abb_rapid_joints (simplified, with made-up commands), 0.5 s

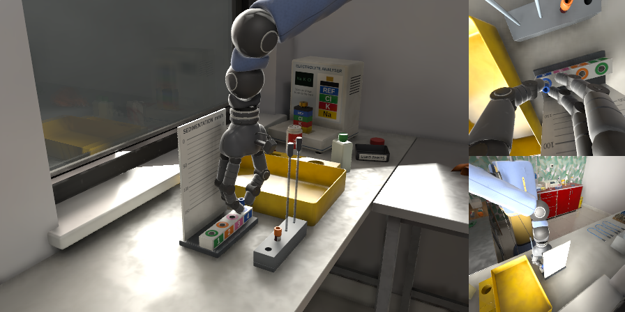R joints 112 21 -127 95 -59 17 91, 817 -99 70, 1 0 -100, 31 95 0, 11, tips 0 -15 177, 15 25 178, -15 12 179. Torso joints 618. Camera 357 650 500, 51 -79 -35, -84 -54 -1
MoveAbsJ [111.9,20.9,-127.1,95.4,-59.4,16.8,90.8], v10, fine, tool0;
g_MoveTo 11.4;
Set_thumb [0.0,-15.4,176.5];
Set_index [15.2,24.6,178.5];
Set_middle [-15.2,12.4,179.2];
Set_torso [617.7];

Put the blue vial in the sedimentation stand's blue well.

MoveAbsJ [112.3,20.8,-126.2,95.7,-60.2,17.1,92.8], v30, fine, tool0;
g_MoveTo 18.3;
Set_thumb [0.0,-19.1,176.8];
Set_index [15.2,28.7,178.5];
Set_middle [-15.2,17.0,179.4];
